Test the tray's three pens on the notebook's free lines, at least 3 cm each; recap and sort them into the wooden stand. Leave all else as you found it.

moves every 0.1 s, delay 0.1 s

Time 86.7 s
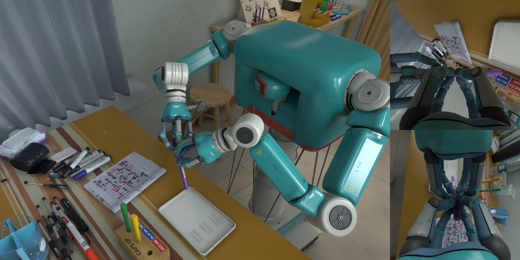C538 R488629398504570429402489484005t500493620i509500621m500512622r491500622e474626498 L490635392422560519560580493008t500509621i510500622m500488622r488500622e583645353

hold
R502501499501499500500 L501497503500501501500
R503502497 L500495505
R503503496m500465470r533500471 L500493506
R503504495500500500500 L499492508
R504506494 L499491510
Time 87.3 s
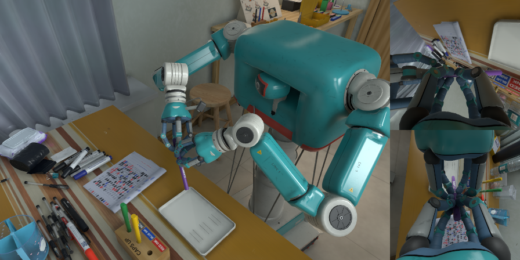C538 R488629398504571429402490484005t500493620i509500621m500512622r491500622e474626497 L490635392422560518560580493008t500509621i510500622m500488622r488500622e583645353

R505507493m500465469r533500469 L499489512
R505508491t500521483i467500471r534500469 L498487514
R506510490t500522483m500464468 L498486516
R501499501500500500500i467500470m500463467r535500468 L501499501500500500500
R502499502t500522482i466500469m500463466r535500467 L501499501
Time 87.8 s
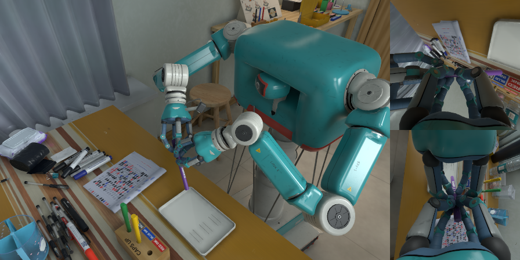C538 R488630397503570429402489485005t500494619i508500620m500512622r491500621e474627497 L490635391423561516561579494008t500509621i510500622m500488622r488500622e582644354

hold
hold
hold
hold
R502499501501500500500t500520484i468500472m500465470r532500471
R502499501501500499500t500510494i483500490m500482489r517500489
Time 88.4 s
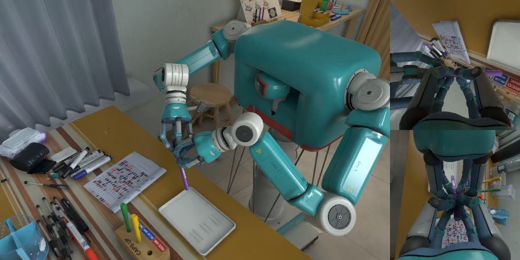C538 R488630397503570429402489485005t500494620i509500621m500512622r491500621e474627497 L490635391423561517561579494008t500509621i510500622m500488622r488500622e582644353

R502499501501500499500t500499500i500500501m500500501r500500501
R502499501501501499500t500498500i501500500m500501500r498500500
R501497503t500497500i502500500m500502500r498500500 L501498500
R500495505t500497500i503500499m500503499r497500499 L501499497500499501500
R498491509500499499500t500489501i511500500m500509499r489500500 L501500487503495504500
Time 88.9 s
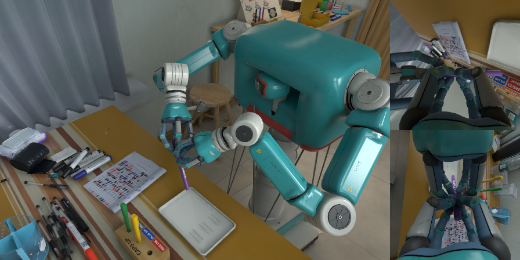C538 R488629398504571429401491486010t500491620i511500622m500515624r488500622e474627497 L490635391423561517561579494008t500509621i510500622m500488622r488500622e582644353

R496489512499498499500t500488502i512500500m500510499 L500499476507488507500
R496490512499497498500t500490502i511500500m500509499r491500501 L498495464512479513500
R497491510499496496500t500494502i506500501m500503500r495500501 L496490455517471519500
R498492508498495495500i501500501m500500501 L494487447520465523500
R498492507498494496500t500498501 L492485444521462525500
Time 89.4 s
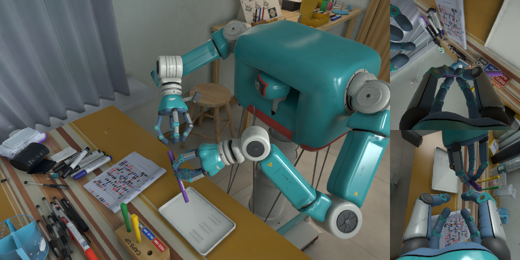C538 R486625403510570429402495481034t500478622i525500622m500526622r478500623e472626502 L488633376410544501542587524008t500509621i510500622m500488622r488500622e591653358

R497493507498494496500 L491486444521462525500
R498493506498495496500m500499500r499500500 L489488446520465523500
R499495505498496497500 L483494452515473517500
R499496504499497498500 L477501461510481512500
L476507472505490507500
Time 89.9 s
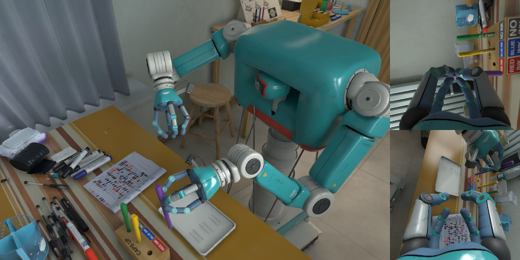C538 R485622406521566428404501473034t500477623i524500623m500524623r477500623e472627505 L483627348412515455482577561008t500509621i510500622m500488622r488500622e584662382

L478510482502496502500
L486508490
R501498500 L493505497
L498502500
hold
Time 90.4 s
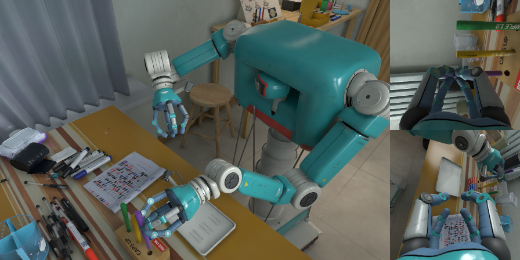C538 R485622407523565428404502471034t500477623i524500623m500524623r476500623e472627505 L472632336417512445468571563008t500509621i510500622m500488622r488500622e577659385

hold
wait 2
L501501501500500501500
L503504502499500501500
L504505502499500501500
L503503501
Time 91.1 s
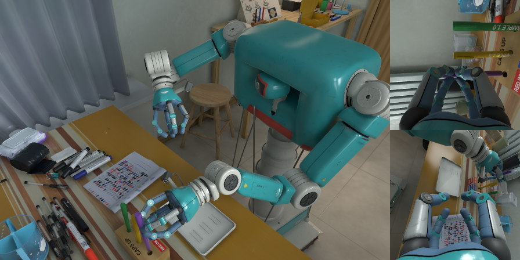C538 R485622406523565428404502471034t500477623i524500623m500524623r476500623e472626505 L472633337417512445468571563008t500509621i510500622m500488622r488500622e578660385

L501503499
L499504496
L499504494
L499503495
L500504497
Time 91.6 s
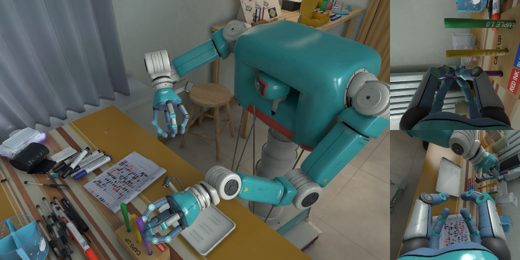C538 R485622406523565428404502471034t500477623i524500623m500524623r476500623e472626505 L472636335417511445468571563008t500509621i510500622m500488622r488500622e579660385

L500504499
hold
hold
hold
L502506502498500502500
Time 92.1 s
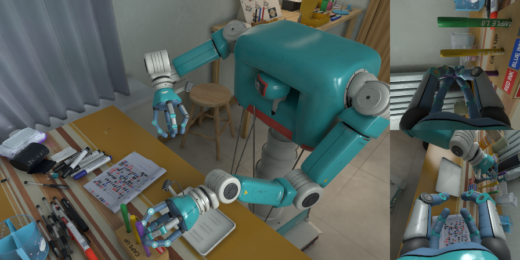C538 R485622406523565428404502471034t500477623i524500623m500524623r476500623e472626505 L472638334417511445468571563008t500509621i510500622m500488622r488500622e579660385

L504513503496500504500
L505517504496500505500
L505516504496500505500t500479484i469500473m500532473r532500473
L503512503t500492496i487500493m500513493r513500493
L502505502t500501500i501500500m500499500r499500500
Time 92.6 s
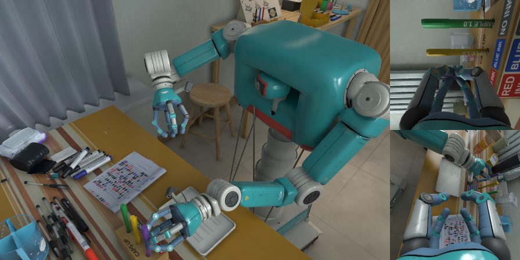C538 R485622406523565428404502471034t500477623i524500623m500524623r476500623e472626505 L474645336417502445463572559008t500509621i510500622m500488622r488500622e583664391

L502501501t500502500i502500500m500498500r498500500
Lt500503500i503500500m500497500r497500500
Lt500504500i504500500m500497500r496500500
Lt500510501i510500500m500492500r491500500
Lt500510502i509500501m500492501
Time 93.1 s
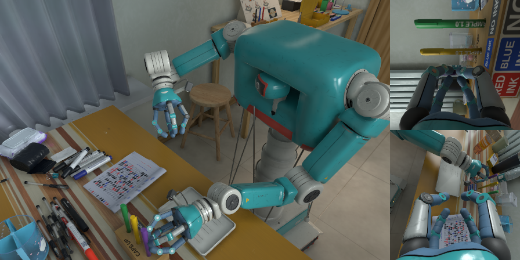C538 R485622406523565428404502471034t500477623i524500623m500524623r476500623e472626505 L474647336417502445463572558014t500512621i513500622m500485622r485500622e583664392

Li508500501r494500501
Lt500504501
hold
L502498502m500499500r499500500
L505497504t500501500e506503499
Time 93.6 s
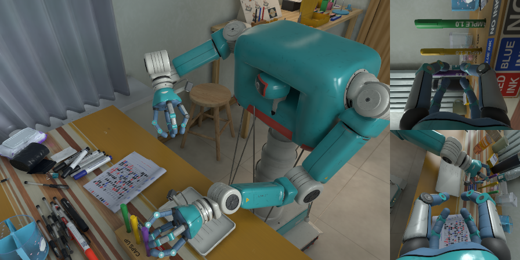C538 R485622406523565428404502471034t500477623i524500623m500524623r476500623e472626505 L474647336417502445463572558033t500523623i523500623m500477623r477500623e583664392

L511496508
L520492513501500498500
L528486518504500495500t500506500i507500500m500493500r493500500
L534477523508500490500t500513500i513500500m500487500r487500500
L537471526511500485500
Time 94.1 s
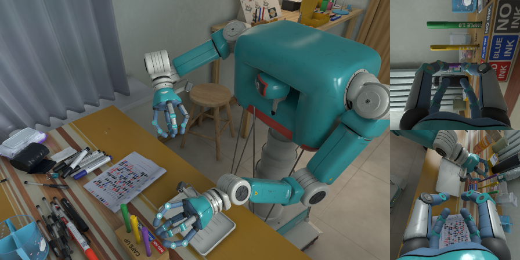C538 R485622406523565428404502471034t500477623i524500623m500524623r476500623e472626505 L482644342417506445465572560036t500525623i524500623m500476623r476500623e590667393

L537468526512501481500e489494495
L532470523512501482500i504500500m500496500e479490494
L523478517509500487500
L514486510505500492500
L506492504
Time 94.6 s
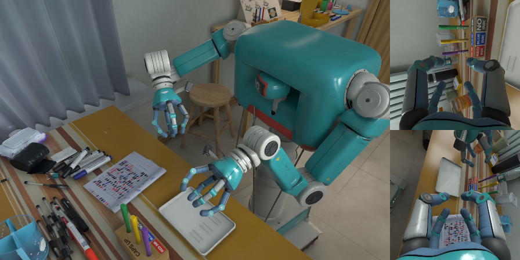C538 R485622406523565428404502471034t500477623i524500623m500524623r476500623e472626505 L500631353423540450486566574060t500537623i536500623m500464623r464500623e585665392

L502497501501500499500
hold
hold
hold
hold
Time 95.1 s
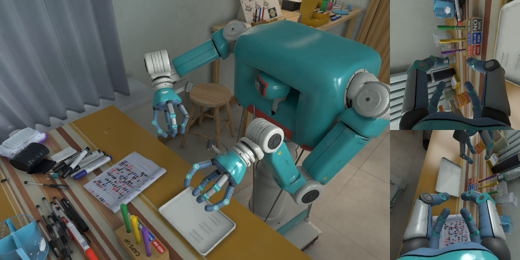C538 R485622406523565428404502471034t500477623i524500623m500524623r476500623e472626505 L501629355425544451488565575060t500537623i536500623m500464623r464500623e583664392

hold
hold
hold
hold
hold
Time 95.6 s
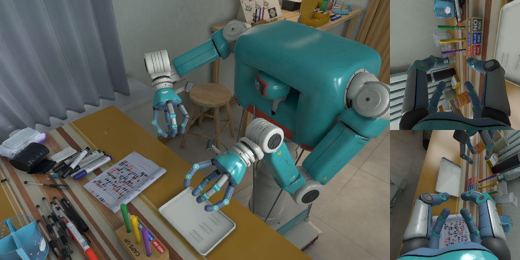C538 R485622406523565428404502471034t500477623i524500623m500524623r476500623e472626505 L501629354425544451488565575060t500537623i536500623m500464623r464500623e583664392

done
